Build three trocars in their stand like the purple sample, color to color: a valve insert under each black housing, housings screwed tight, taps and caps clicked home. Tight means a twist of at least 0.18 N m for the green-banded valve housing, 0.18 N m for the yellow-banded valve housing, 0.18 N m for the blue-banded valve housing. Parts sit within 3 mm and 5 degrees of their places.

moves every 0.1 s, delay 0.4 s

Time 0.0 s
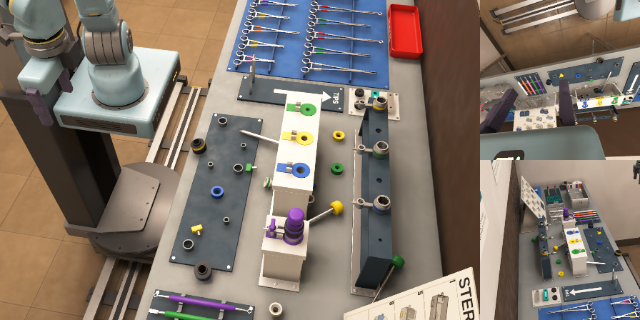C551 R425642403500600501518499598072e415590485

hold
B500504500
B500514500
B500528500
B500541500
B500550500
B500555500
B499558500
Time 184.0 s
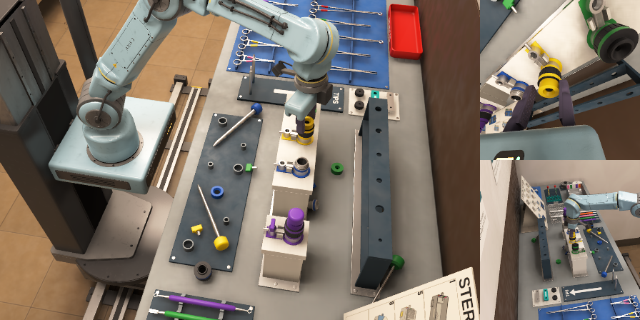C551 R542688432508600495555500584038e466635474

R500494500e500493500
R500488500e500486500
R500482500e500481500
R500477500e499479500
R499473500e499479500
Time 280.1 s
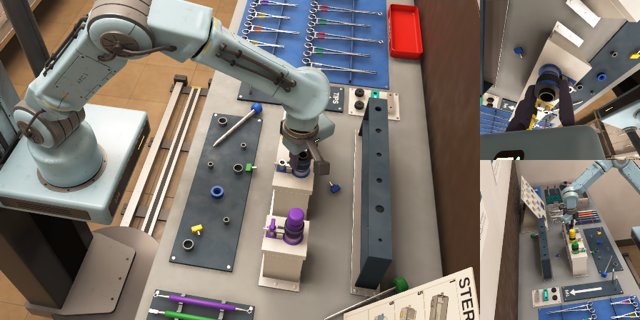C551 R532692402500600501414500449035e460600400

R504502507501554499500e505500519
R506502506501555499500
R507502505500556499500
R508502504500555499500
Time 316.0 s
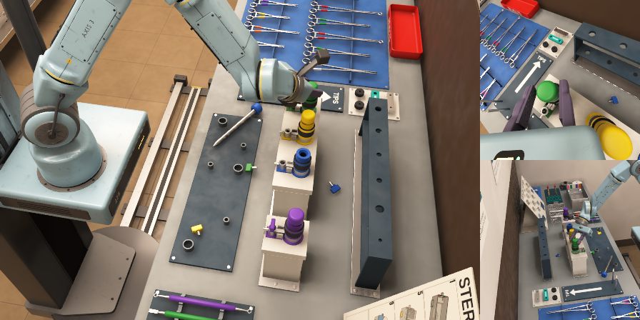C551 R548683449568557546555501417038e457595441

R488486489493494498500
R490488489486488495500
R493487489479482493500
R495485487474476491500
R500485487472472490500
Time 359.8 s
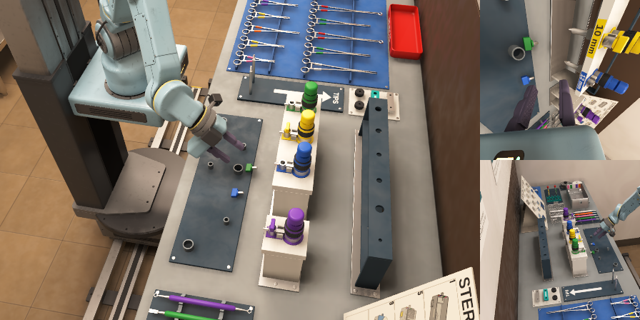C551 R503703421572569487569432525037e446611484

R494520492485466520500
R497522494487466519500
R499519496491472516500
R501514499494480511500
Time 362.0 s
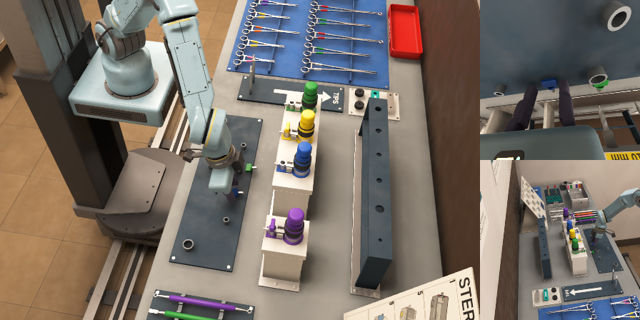C551 R500727413527596496515500599037e461624473

R500502498
R501503496500500500463
hold
R500501499
hold
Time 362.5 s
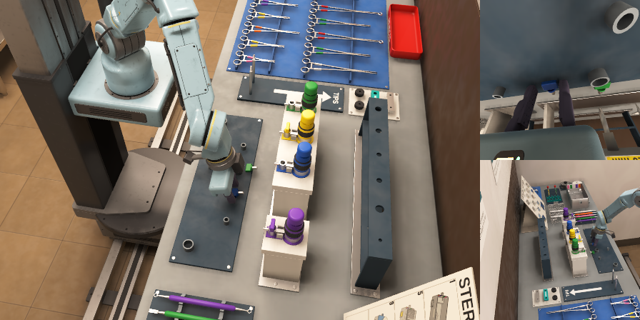C551 R500728413528596496515500599037e461624472

hold
hold
hold
hold
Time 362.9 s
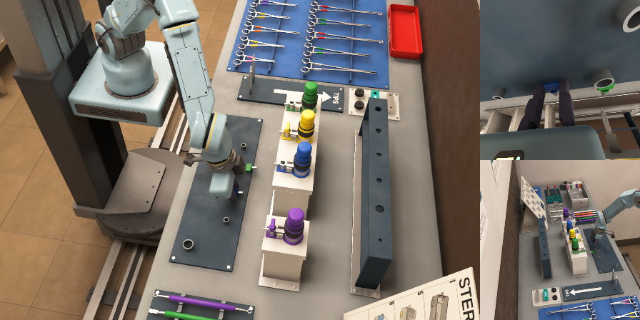C551 R500729412528596496515500599023e461625471

hold
R500498500500503499500
R500494500501507498500
R501488500503512495500
R502482500505518492500
R503477500508528488500
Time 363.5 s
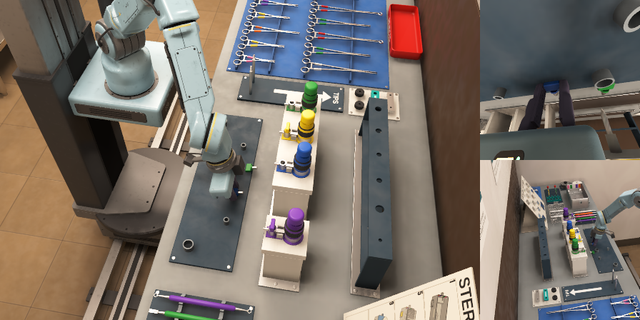C551 R500729412528596496515500599023e461625471

R504473499511536485500
R504472498513537483500
R504474499515536482500
R505474499518536481500
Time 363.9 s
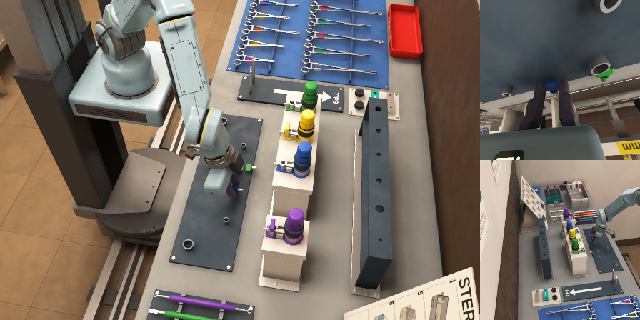C551 R500725412532595495528496596023e459623473

R506475499520534481500
R507476497522533480500
R508477498523532478500
R509478498524529478500
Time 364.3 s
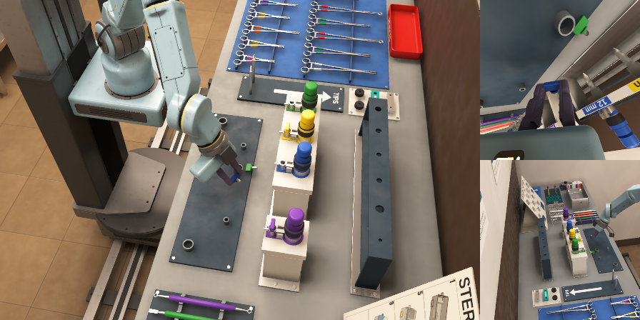C551 R502712411551585488572465560023e453617478

R510478497526527478500
R511479496528525477500
R512480496529523476500
R514480496530520475500
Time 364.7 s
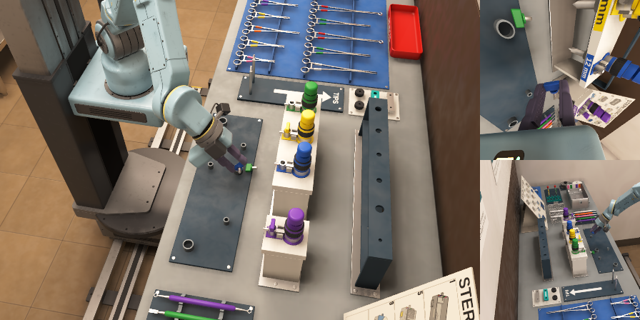C551 R505701411568571484573431503023e450614481

R516481495531518475500
R517483494532516475500
R520486493533513475500
R522494492532510475500
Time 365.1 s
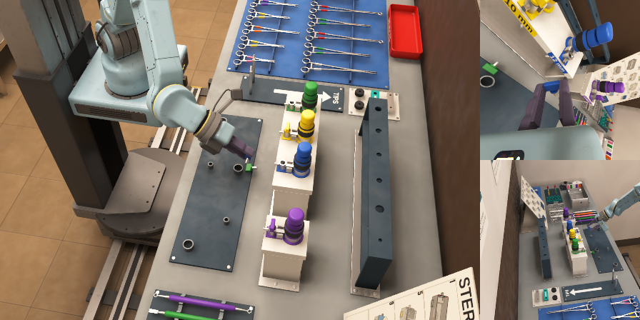C551 R510692409583553480537423448023e448613481

R522502491531508476500
R516508493526505481500
R508511496517502487500
R503509499510501492500
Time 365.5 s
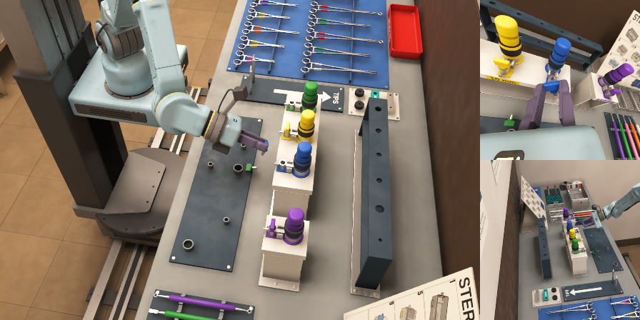C551 R518684407593529479494454411023e449616477

R501506500505500496500
hold
hold
R501500500500500500500
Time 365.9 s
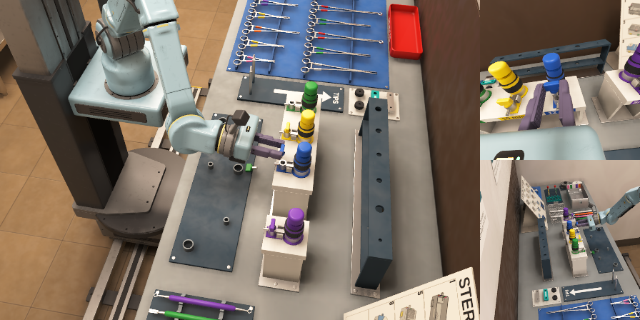C551 R525686404597510478478495402023e453623469

hold
hold
hold
R500501500
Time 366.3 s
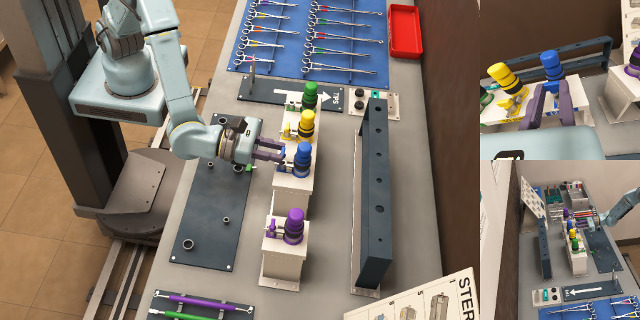C551 R525688404597508478478501402023e453624467

R501502500500499500500
R501504499
R500505499
R500505500
R500506500
R500506500
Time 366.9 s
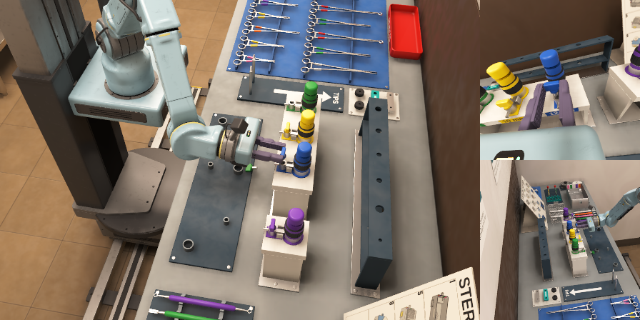C551 R525689404597508479479501402023e454625467

R500506500
R500506500
R500506500
R500505500
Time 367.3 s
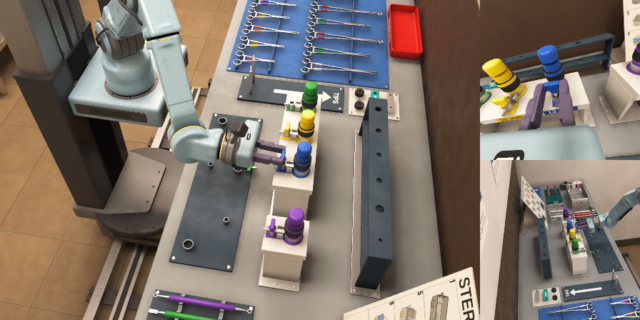C551 R525691403597507479479501402023e454626466

R500507501
R500509500
R500512500
R500513500
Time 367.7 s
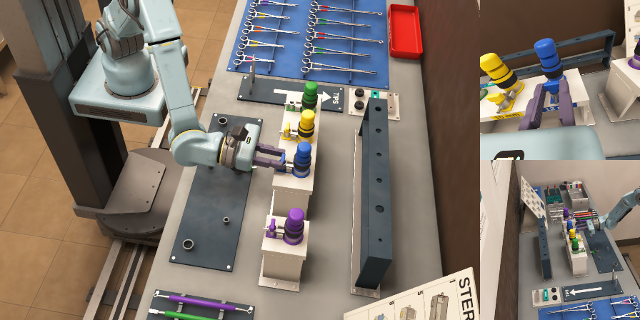C551 R525693403597507479479501402023e455627464

R501501499500500500500
R500501500500500502500
hold
R500501500
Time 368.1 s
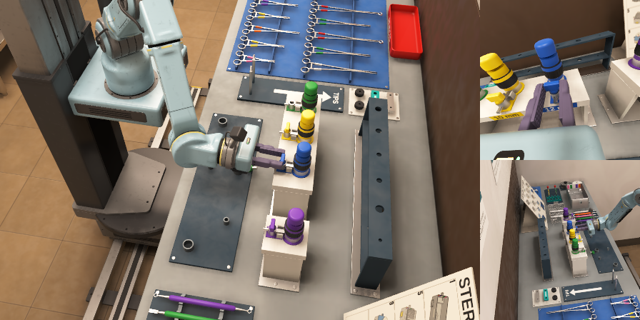C551 R525693403598505479479501402023e455628463

hold
hold
R500501500500500500510
R500501500500499501509
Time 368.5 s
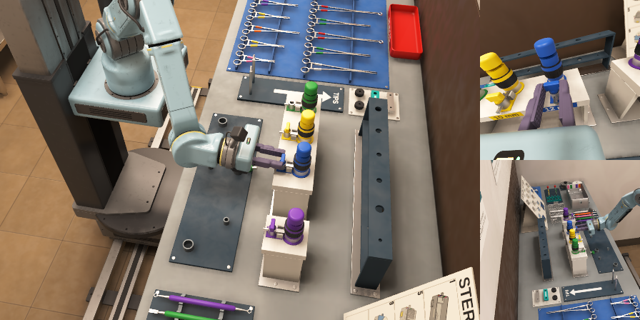C551 R525693403598506479479501402023e455628464

hold
hold
hold
R500500500
R500500498
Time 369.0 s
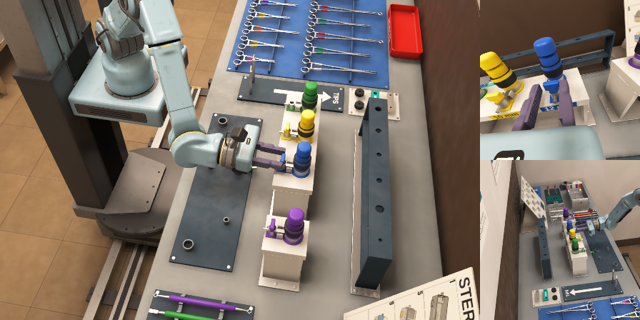C551 R525694403598507479479501402032e455628464

R500500497
hold
hold
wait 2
R495500502499500501500
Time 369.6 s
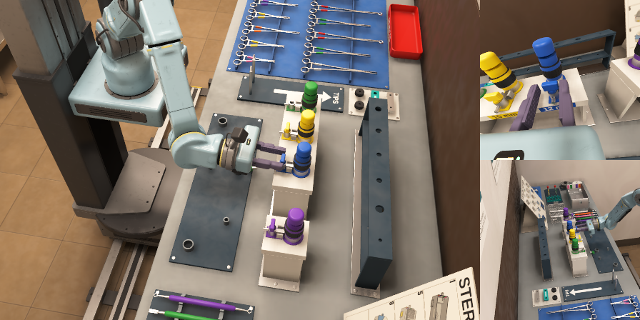C551 R525694403598507480480501402032e455628464

R489500504496500503500
R486500505488499508500
R485502507480497514500
R485504510473495519500
R486504513469492521500
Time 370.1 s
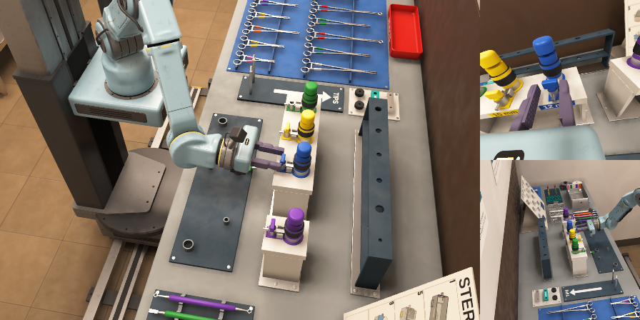C551 R524694403598508480480499402032e454628464

R487505515466489523500
R489507515466487524500
R492507515467485524500
R493507516468482525500
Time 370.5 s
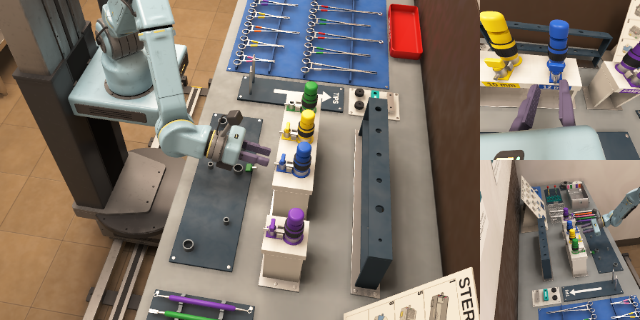C551 R517695407595523480490463408032e452622469

R493507516469480525500
R494509515471478524500
R495510514473476523500
R495510514475474523505
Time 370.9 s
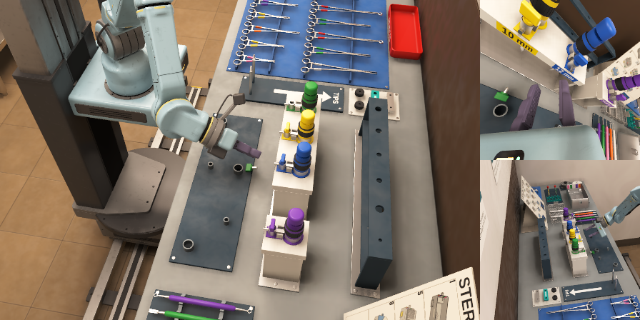C551 R513698414587546482528425440032e451616478

R496510514477472523500
R496511514478470523500
R497512514481469522500
R498513514482467522500
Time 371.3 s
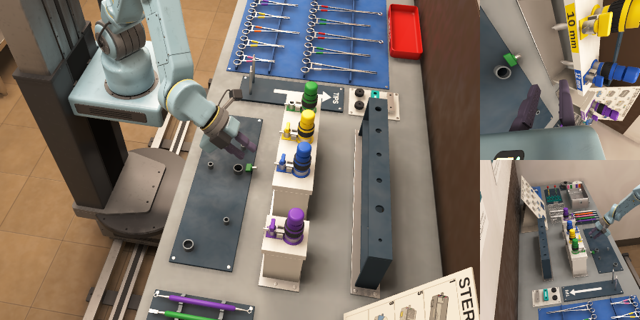C551 R510702420572568485567427493032e452612485

R498515513485465522500
R498517512488464522500
R499519511490463521500
R499519509492464519500
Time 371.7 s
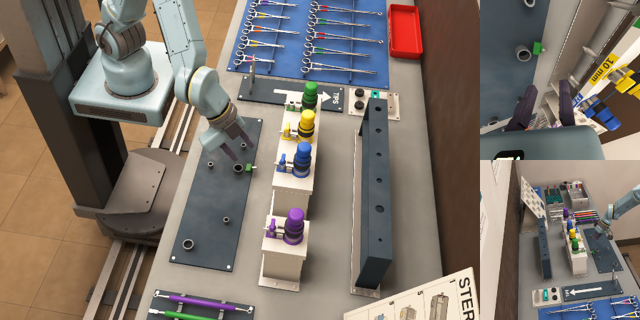C551 R508706426552585489577459548037e454611490

R499517506495471515500
R500513503497480511500
R500509501499488507500
R500504500500494503500
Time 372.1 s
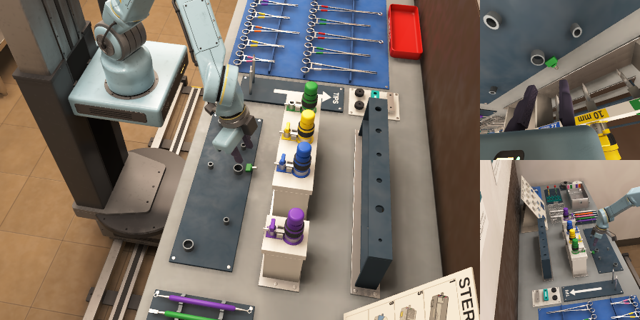C551 R508714432527596495545492589037e461614491

R499502500500498501500
hold
R500500500500500500500
hold
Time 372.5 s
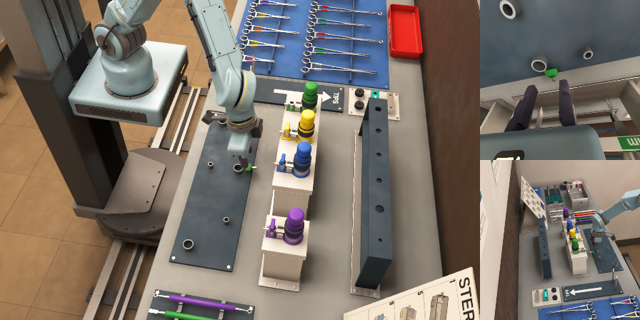C551 R508719433514599497519500598037e466617490

hold
R501505500
R501511500500499500500
R502514499501498499500
R502514499501497499500
R502513499500498499500
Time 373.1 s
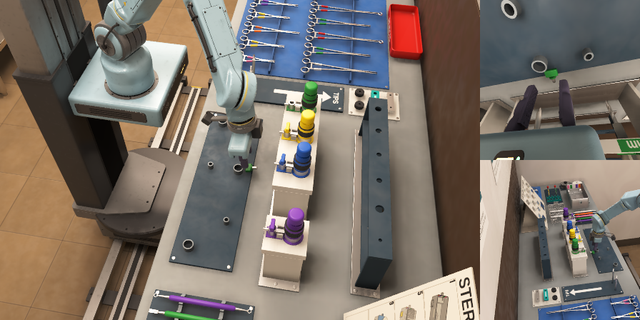C551 R508719433513599497518501598037e467618490

R502510500
R500505500
R500502500
hold
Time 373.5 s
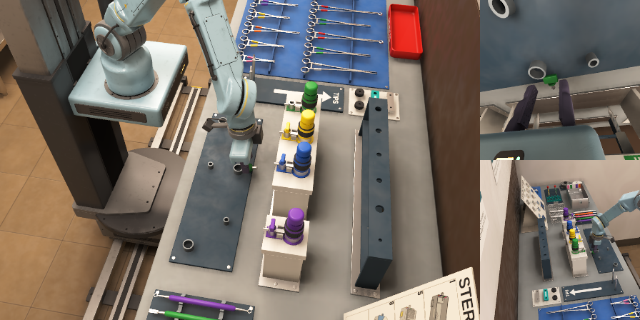C551 R508725432514599498515500599037e468620487

hold
R500502498
R500503496500500500463
R500502497
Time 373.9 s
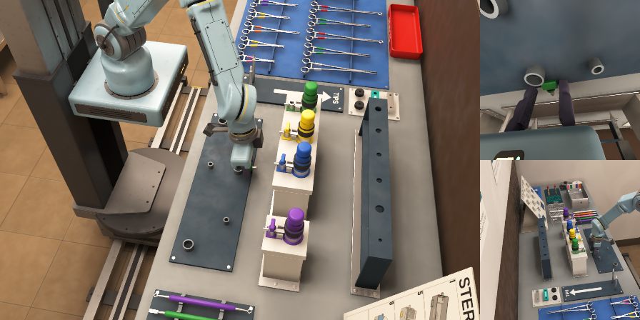C551 R509728432515599498515500599037e469621485

hold
R500500500
hold
hold
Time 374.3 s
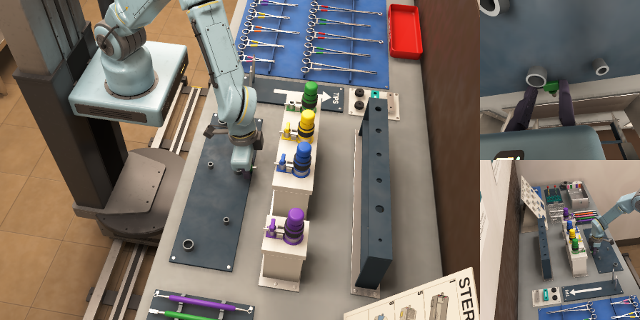C551 R509729431515599498515500599034e469622485

hold
hold
R500496500
R500491500501503498500
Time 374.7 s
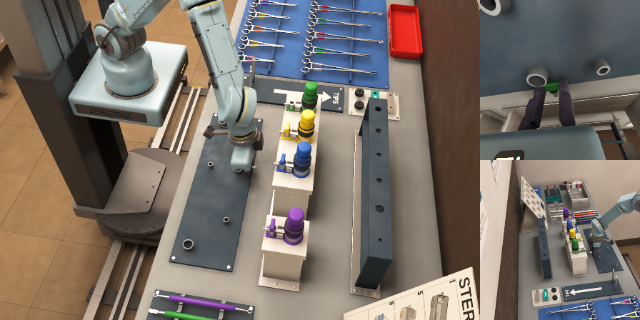C551 R509729431515599498515500599023e469622484

R501482500502513493500e492490507
R503475501504524488500
R505471501507531484500
R504469500510535481500
R505469501513537479500
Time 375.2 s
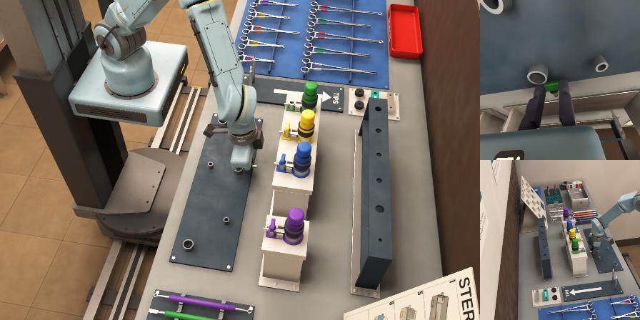C551 R509727431516599498517499599023e468621485

R505471502515536479500
R506473501518534479500
R506473501520532478500
R507474503522531478500
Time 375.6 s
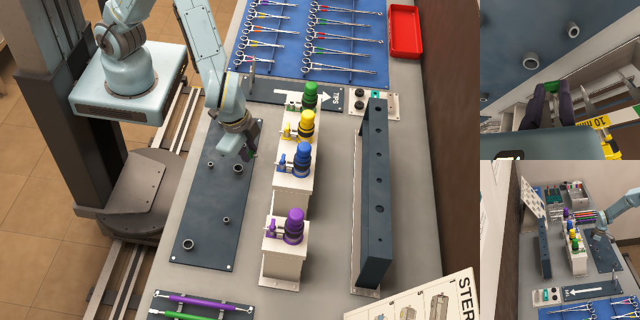C551 R511714431537593496556481581023e460614489

R508475504524530478500
R509476505526527477500
R510476506527526476500
R512480508529523476500
